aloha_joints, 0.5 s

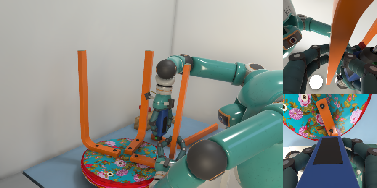R joints 105 21 -69 84 -86 94 24, 419 93 238, 2 2 -100, -49 -87 -3, 36, tips 0 -25 145, 12 27 146, -12 28 146. L joints 75 57 -114 90 -141 -92 113, 349 109 210, -20 -84 50, 98 -21 3, 13, tips 0 23 144, 12 -7 146, -12 -7 146. Torso joints 474. Base. Camera 364 1021 663, 13 -95 -30, -98 -16 7
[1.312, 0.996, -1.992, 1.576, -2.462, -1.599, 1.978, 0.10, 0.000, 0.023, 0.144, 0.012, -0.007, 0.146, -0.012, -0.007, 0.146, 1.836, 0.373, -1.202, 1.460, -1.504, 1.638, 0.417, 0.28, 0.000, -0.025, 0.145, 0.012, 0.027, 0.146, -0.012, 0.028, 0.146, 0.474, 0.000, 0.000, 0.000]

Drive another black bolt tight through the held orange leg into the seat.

[1.316, 0.998, -1.991, 1.576, -2.462, -1.600, 1.982, 0.00, 0.000, -0.004, 0.133, 0.012, 0.012, 0.136, -0.012, 0.019, 0.130, 1.813, 0.368, -1.220, 1.466, -1.523, 1.615, 0.419, 0.16, 0.000, 0.004, 0.132, 0.012, 0.004, 0.138, -0.012, 0.004, 0.138, 0.474, 0.000, 0.000, 0.000]
